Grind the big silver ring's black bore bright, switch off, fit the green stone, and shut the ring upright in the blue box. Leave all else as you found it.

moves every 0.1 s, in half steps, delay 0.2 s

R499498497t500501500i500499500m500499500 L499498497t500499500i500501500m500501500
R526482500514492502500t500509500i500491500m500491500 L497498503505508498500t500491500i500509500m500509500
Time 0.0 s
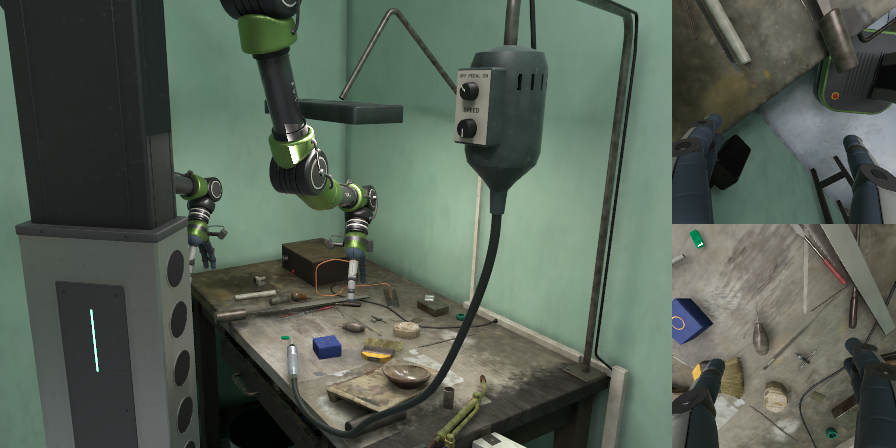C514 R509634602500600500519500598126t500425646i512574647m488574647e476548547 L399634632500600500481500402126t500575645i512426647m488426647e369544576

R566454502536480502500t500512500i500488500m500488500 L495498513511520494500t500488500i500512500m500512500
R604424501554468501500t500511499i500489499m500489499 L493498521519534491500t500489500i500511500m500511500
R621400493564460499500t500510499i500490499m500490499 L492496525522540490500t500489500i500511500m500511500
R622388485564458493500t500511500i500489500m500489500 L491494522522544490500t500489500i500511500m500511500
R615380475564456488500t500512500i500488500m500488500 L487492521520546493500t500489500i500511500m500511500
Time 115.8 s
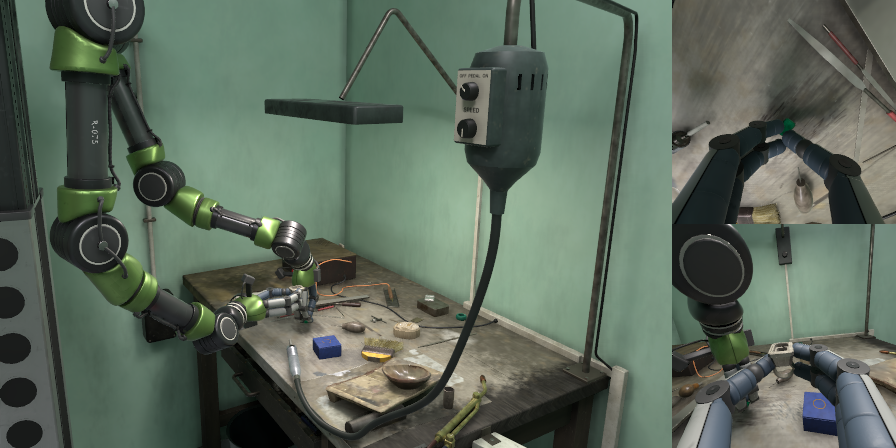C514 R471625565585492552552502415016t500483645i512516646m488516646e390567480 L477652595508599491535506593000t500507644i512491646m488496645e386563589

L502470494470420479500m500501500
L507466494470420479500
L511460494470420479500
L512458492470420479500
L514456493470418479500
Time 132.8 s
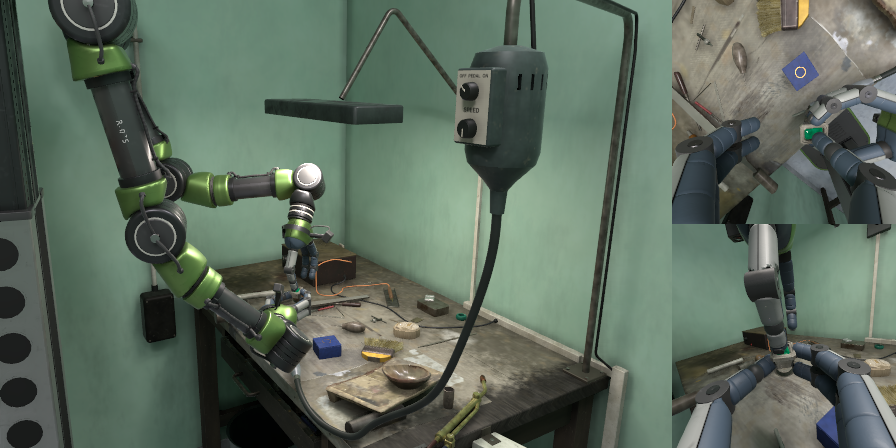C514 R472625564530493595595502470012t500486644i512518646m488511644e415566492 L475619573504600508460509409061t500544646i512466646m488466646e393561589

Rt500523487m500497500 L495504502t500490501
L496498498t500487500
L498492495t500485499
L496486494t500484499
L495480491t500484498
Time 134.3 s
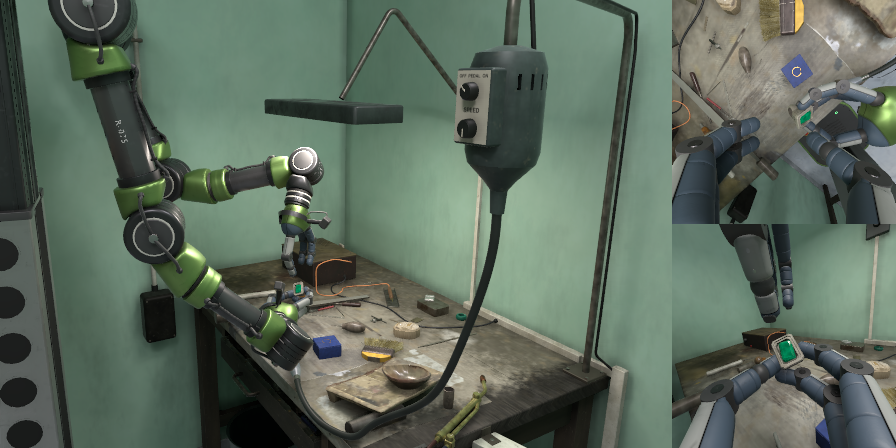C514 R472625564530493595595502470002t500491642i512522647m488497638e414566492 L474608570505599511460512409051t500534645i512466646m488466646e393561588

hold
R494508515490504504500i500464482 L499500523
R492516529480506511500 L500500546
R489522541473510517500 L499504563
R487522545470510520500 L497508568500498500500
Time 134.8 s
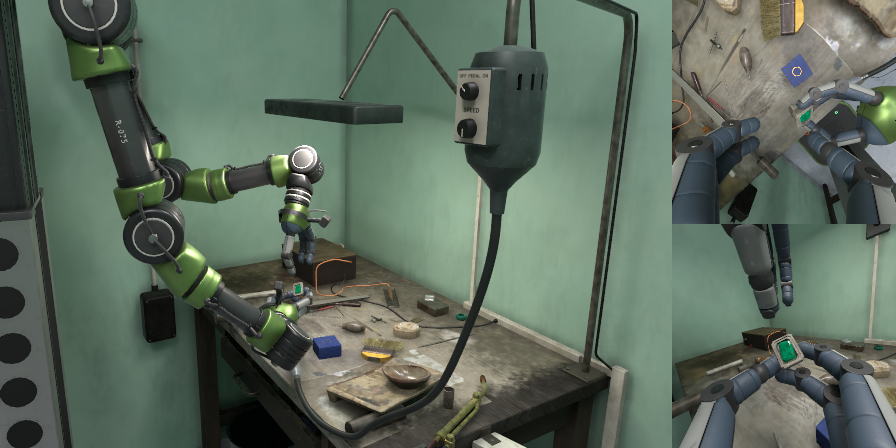C514 R472625564531496595595502469002t500491642i512522647m488497638e412567492 L474607572505599511460512409051t500535646i512466646m488466646e393561589

R487522547468512519500t500521489 L497516568498496499500
R487522547468512519500 L498524566498494499500
R487524547468512519500 L499532563498492499500
R489524545470510520500 L498536560500492500500
R489524545470510520500 L497540558500490500500
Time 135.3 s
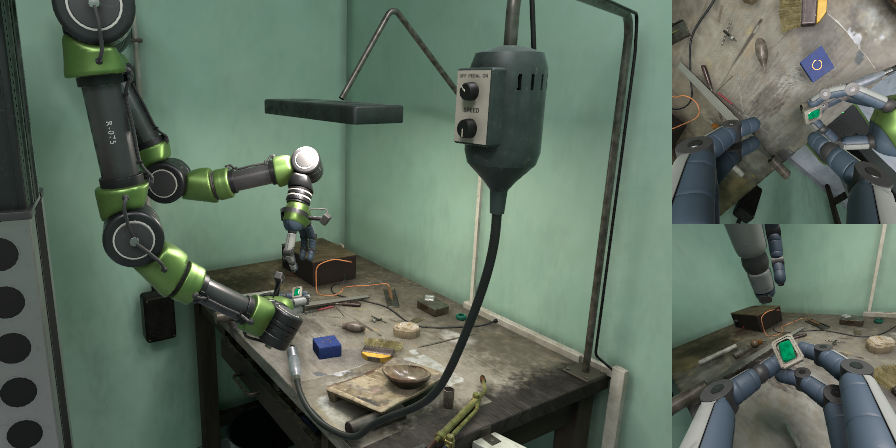C514 R470631574537520591592507461002t500491642i512522647m488497638e402567490 L474610585505599510462511408051t500535646i512466646m488466646e392561593

R489524545471510518500 L497542558500490500500
R487524547469512517500 L497542558497490501500
R489524547469512517500 L497542558497492501500
R489524547468512519500 L496542559498492499500
R489524545470510520500t500521490i500463481 L495542559500490500500
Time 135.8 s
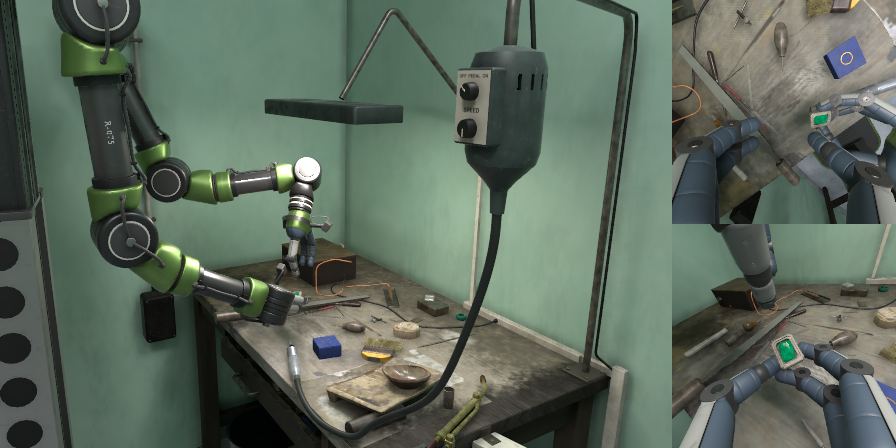C514 R469637583539543581587510452002t500491642i512522647m488497638e400568490 L474619597503600509468510406051t500535646i512466646m488466646e392561596

R490526544472510519500 L496544555500490500500
R492532540476508516500 L495544552500490500500
R494546530482506512500 L496546544500492500500
R495556517489504506500 L496550535500494500500
R498546506 L495554517500496500500
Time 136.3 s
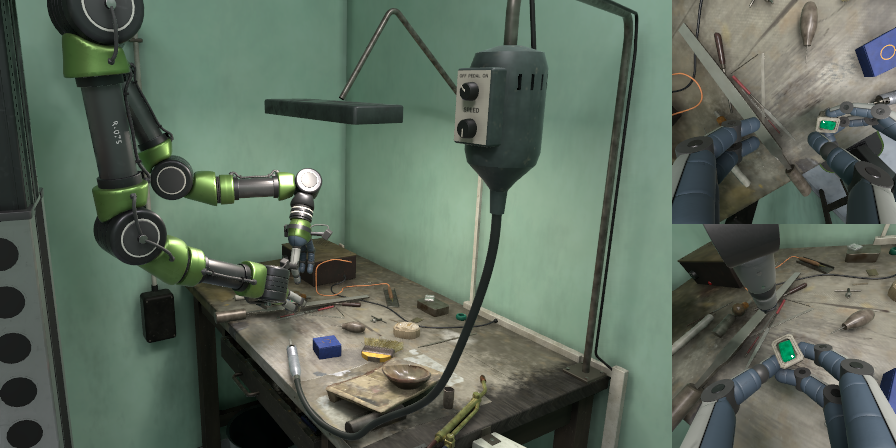C514 R467643591538563568583510445002t500490643i512522647m488497638e404567494 L473628608502600509474509404051t500535646i512466646m488466646e393560600

R497528501497500501500 L495556502
L494542493
hold
L497508497
hold
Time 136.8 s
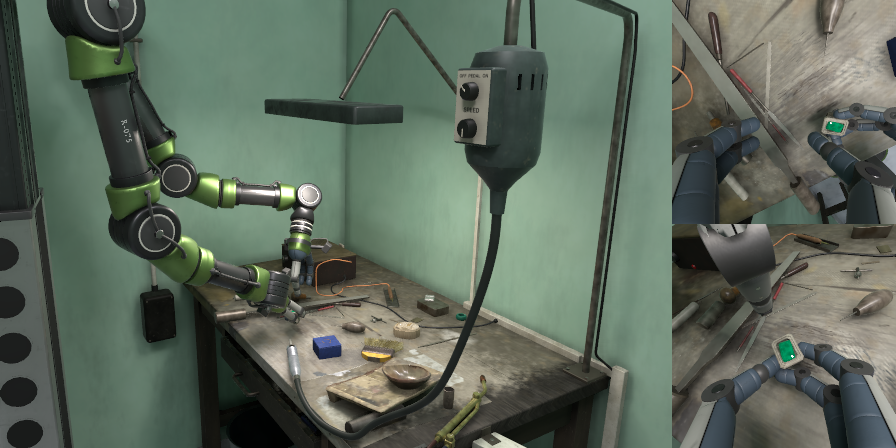C514 R467650593537566565582510443002t500490643i512522647m488497638e408567497 L473638611502600509476509403051t500535646i512466646m488466646e395559601

hold
Rt500520490i500462480m500496498
hold
hold
L499498497
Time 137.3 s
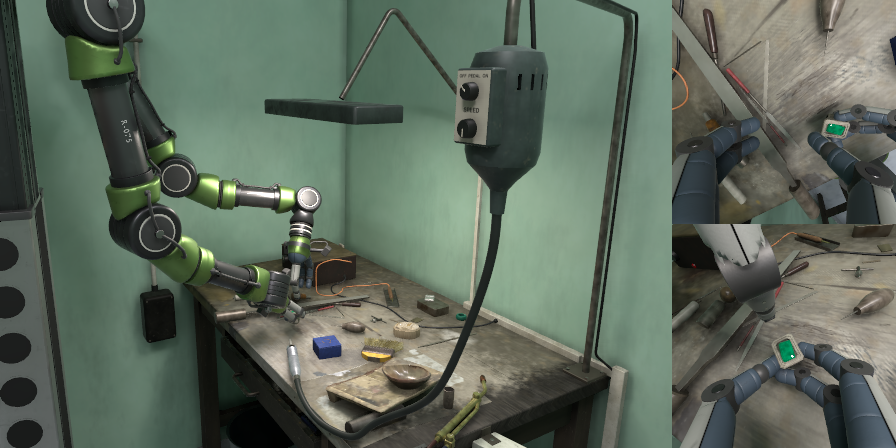C514 R467650593537566565582510443002t500490643i512521647m488497639e408567497 L473639611502600509476509403051t500535646i512466646m488466646e395559601

hold
hold
R499508497503500503500
R499516497504500506500
R501520498506500507500 L499504491500504500500
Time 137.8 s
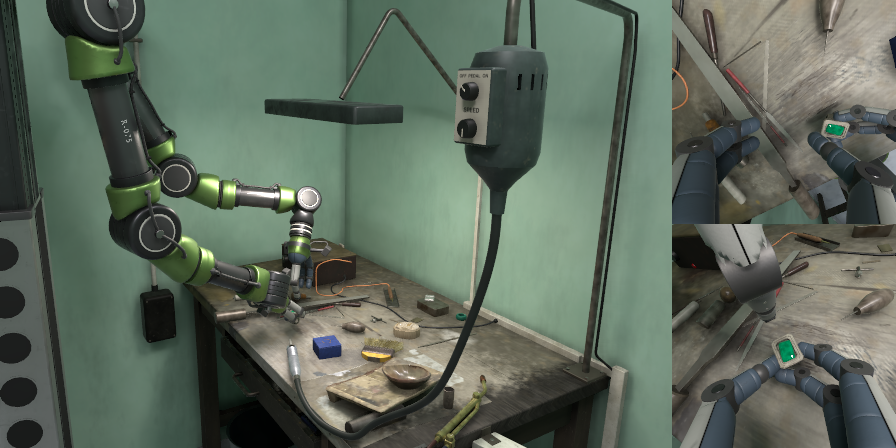C514 R467650593537566565582510443002t500490643i512521647m488497639e408567498 L473639610502600509476509403051t500535646i512466646m488466646e395559601

R501518498 L499510482500508500500
R499514497503500503500 L498516475500512500500
R498508499 L497518472500512500500
Ri500461479 L497520472500512500500
L497520472500512500500
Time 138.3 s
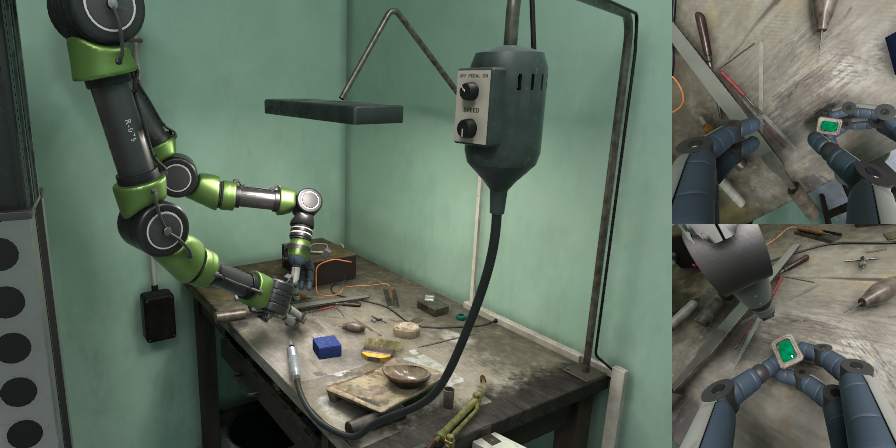C514 R467654593535566567581514444002t500490643i512521647m488497639e411566500 L473640608502600508472509404051t500535646i512466646m488466646e396559600

L497522477500510500500
L498524484
L499518493498504499500
hold
hold
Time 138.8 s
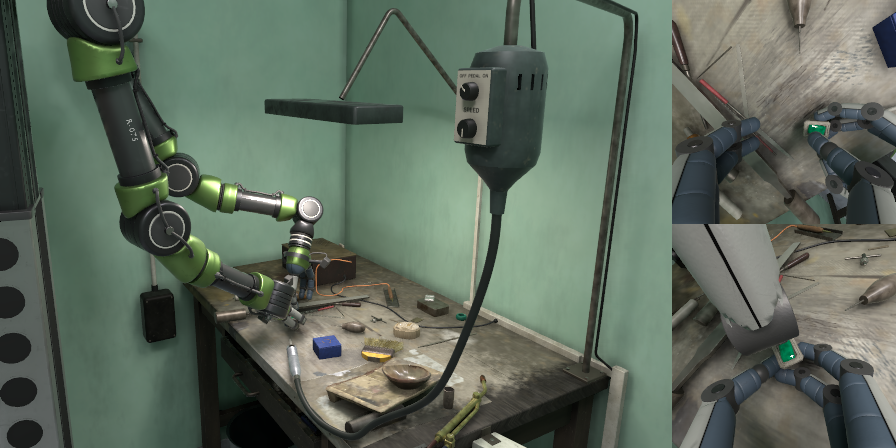C514 R467654593534566567581515444002t500490643i512521647m488497639e412566500 L473645603503600508465509407051t500535646i512466646m488466646e398558599

hold
hold
R499500497 L496500498
R499502497 L496504500
R498504499t500520491i500461478 L497506501
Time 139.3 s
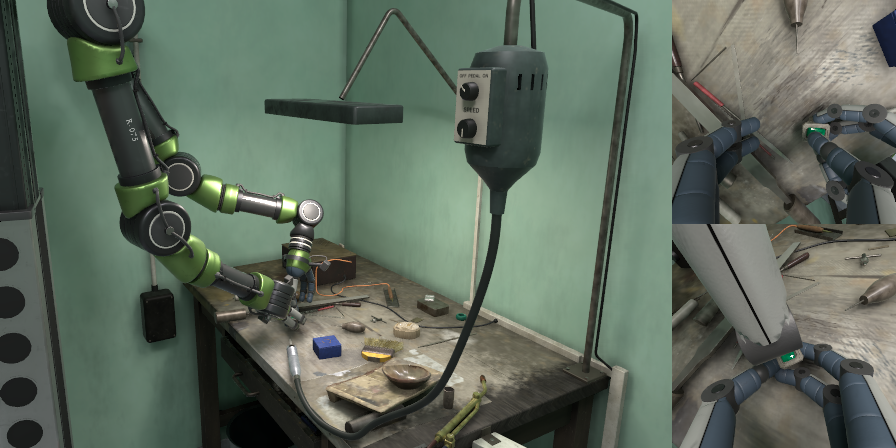C514 R467654593534566567581515444002t500490643i512521647m488497639e411566500 L473646603503600508465508407051t500535646i512466646m488466646e398558599

L497508501
L497506501
L498506499
L498504499
L500504500
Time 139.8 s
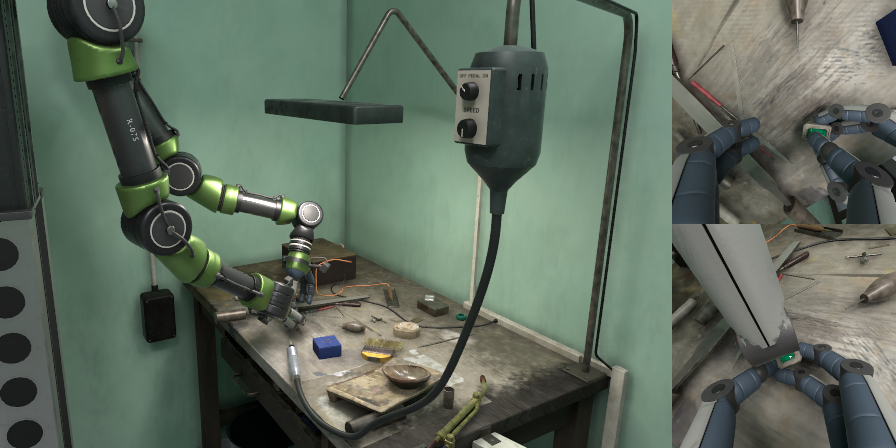C514 R467655593534566567581515444002t500489644i512520647m488496638e412566501 L473647603503600508465508407051t500535646i512466646m488466646e398558599

hold
hold
L498500499
hold
hold
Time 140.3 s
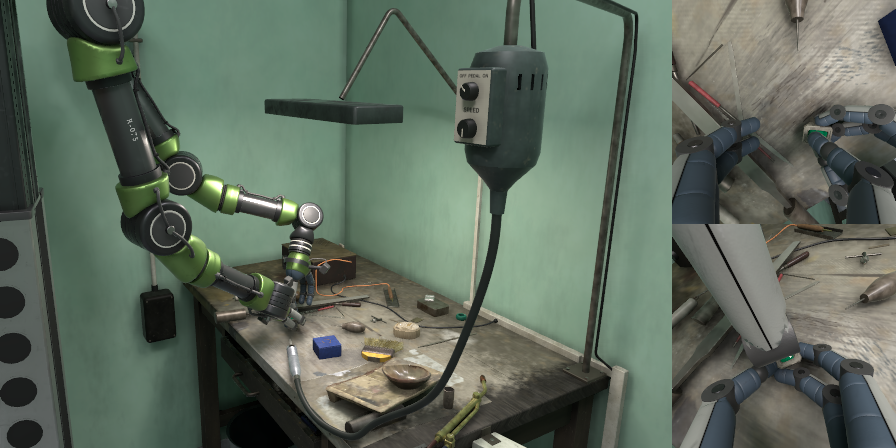C514 R467655593534566567581515444002t500489644i512520646m488496638e412566501 L473648604503600507465508407052t500535646i512466646m488466646e399558600

L498502499
L497502501502498501500t500501500
L495502502502490501500
R500500500 L492502503503480499500
L488502502501472498500
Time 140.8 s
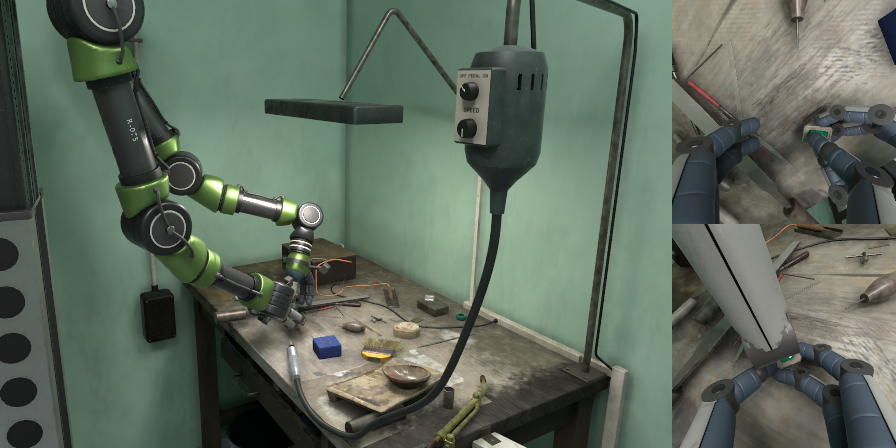C514 R467655593534566567581515444002t500489644i512520646m488496638e412566501 L472648604503600507465508407052t500535645i512466646m488466646e399558600

L487502501501468498500
L488502502500474500500
hold
hold
hold
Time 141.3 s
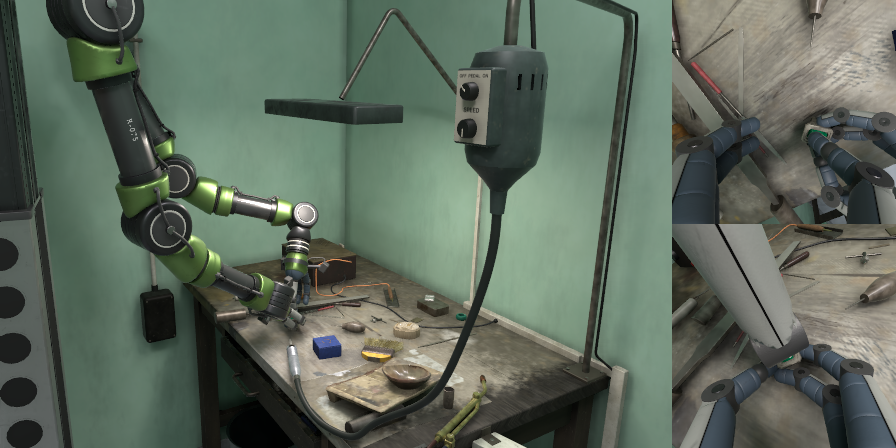C514 R467655593534566567581515444002t500489644i512520646m488496638e412566501 L471648604502600508482508402052t500535645i512466646m488466646e394560599

hold
L496506498
L496510500
L494514499
L493518501
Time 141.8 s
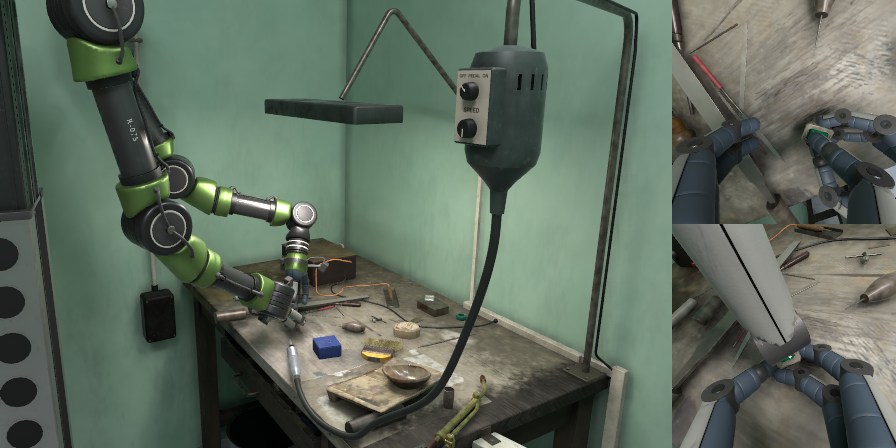C514 R467655593534566567581515444002t500489644i512520646m488496638e412566501 L471648604501600508483508402052t500535645i512466646m488466646e394560599

hold
Lt500501501
Lt500501502
hold
Lt500502502
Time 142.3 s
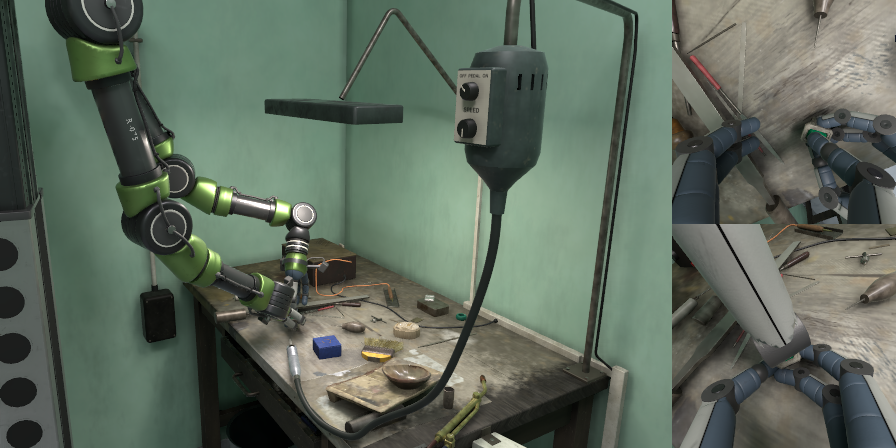C514 R467655593534566567581515444002t500489644i512520646m488496638e412566501 L471648604502600506483507402051t500534644i512466646m488466646e395560600

hold
L493518501
L493522501t500503502
L490524502
L490526502
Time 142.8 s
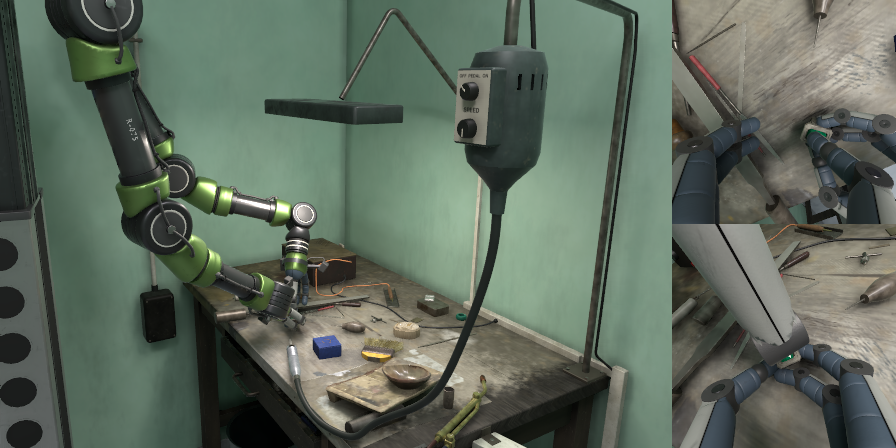C514 R467655593534566567581515444002t500489644i512520646m488496638e413566501 L471648604502600506483506402051t500534645i512466646m488466646e395559600

L488528502
hold
Lt500504502
hold
hold
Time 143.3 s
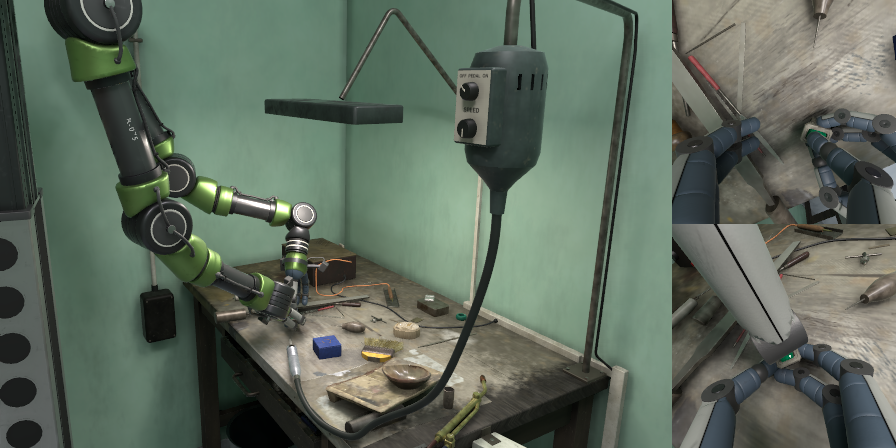C514 R467655593534566567581515444002t500489644i512520646m488496638e413565501 L471648604502600505483505402051t500534645i512466646m488466646e395559600

L488530502
L488532502t500505502
L488534502
L488536502
hold
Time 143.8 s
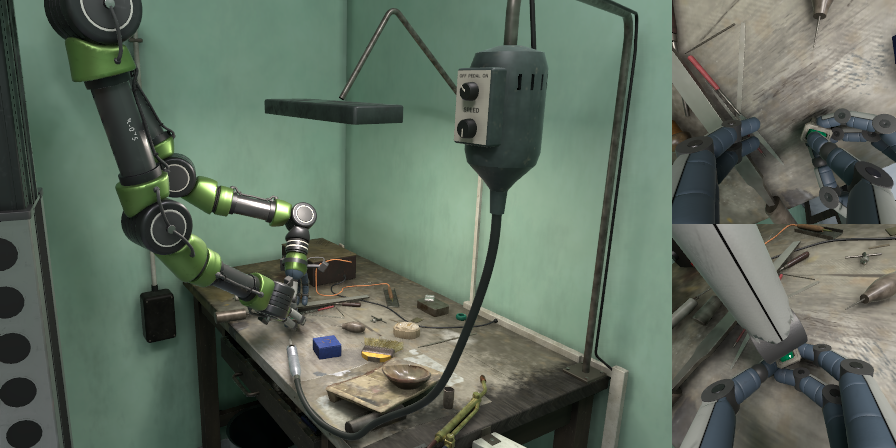C514 R467655593534566567581515444002t500489644i512520646m488496638e413565502 L471648604502600504483505402051t500534645i512466646m488466646e395559600

hold
hold
L486534503510494502500t500506503
L484534502512488503500
L481534503512482503500
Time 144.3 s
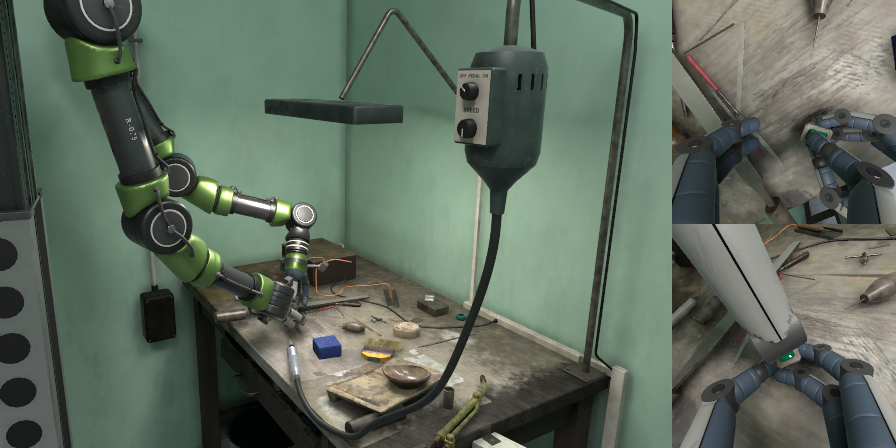C514 R467655593534566567581515444002t500489644i512520646m488496638e413565502 L471649604502600504483504402051t500534645i512466646m488466646e396559601

L482534501512482503500
L482536501510486502500
hold
Lt500506503
hold
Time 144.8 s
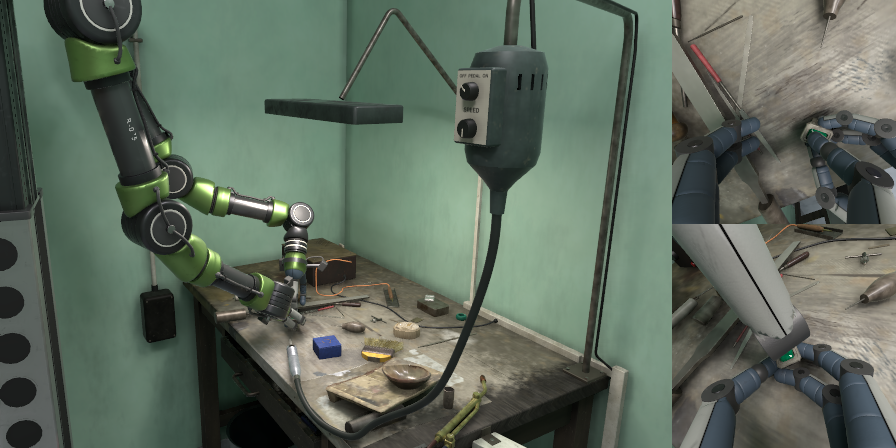C514 R467655593534566567581515444002t500489644i512520646m488496638e413565502 L470649604502600504492504400051t500535645i512466646m488466646e393560600

hold
L485536500512494503500
L484538502511488505500
L482538501511482505500
L480540500511480505500
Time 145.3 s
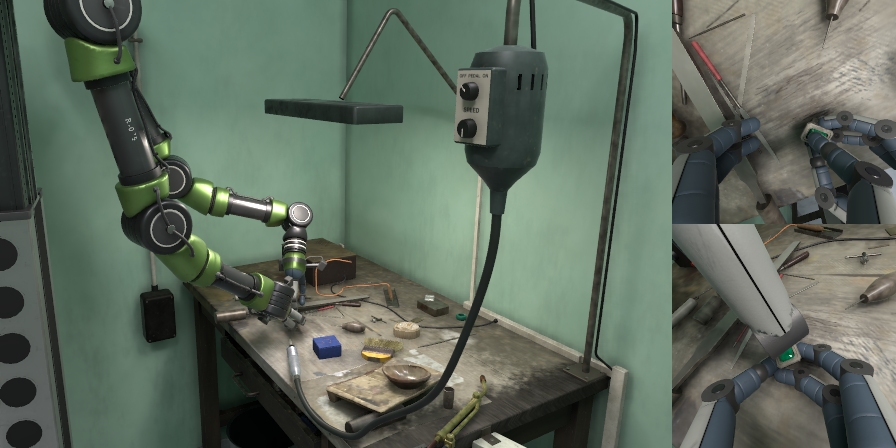C514 R467655593534566567581515444002t500489644i512520646m488496638e413565501 L470648604502600503494504400051t500535646i512466646m488466646e392561600

L480540500511482505500
L480542500511484505500
Lt500507502
L485542500513494505500
hold
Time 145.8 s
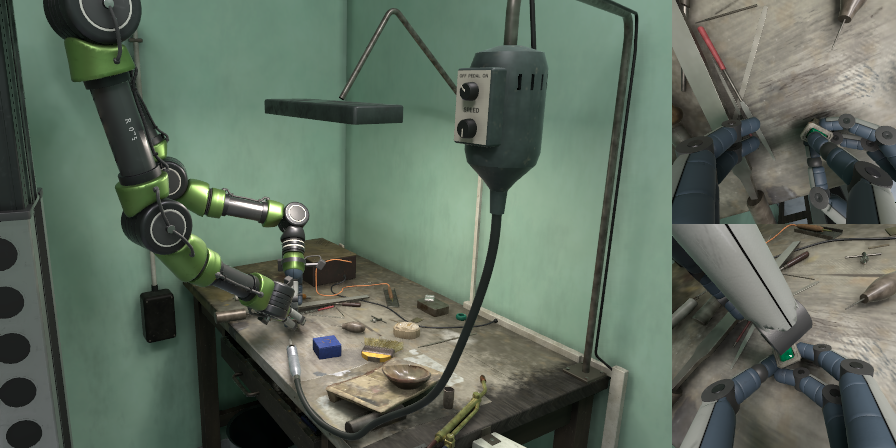C514 R467655593534566567581515444002t500489644i512520646m488496638e413565502 L469649604502600503506503400052t500535646i512466646m488466646e390562600

hold
hold
L487532499
L490526498
L493518497
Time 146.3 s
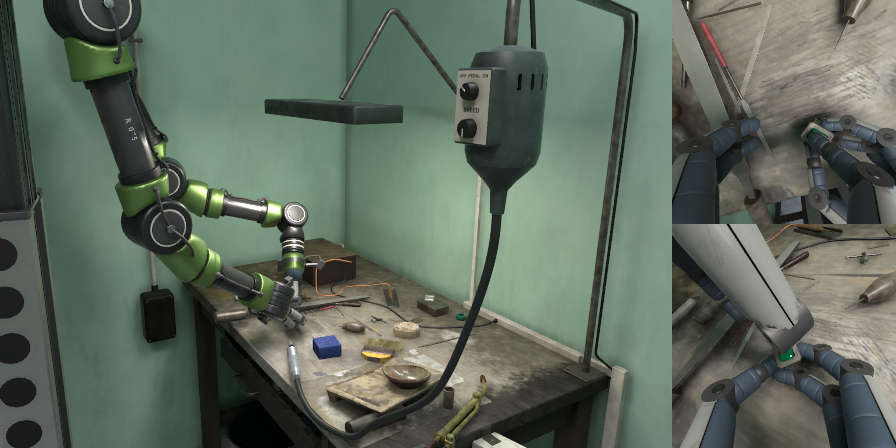C514 R467655593534566567581515444002t500489644i512520646m488496638e413565502 L469649604502600503507503400052t500535645i512466646m488466646e389562600

L494510498
L495504496t500506502
L497498497
L497492497
L498486499t500504501
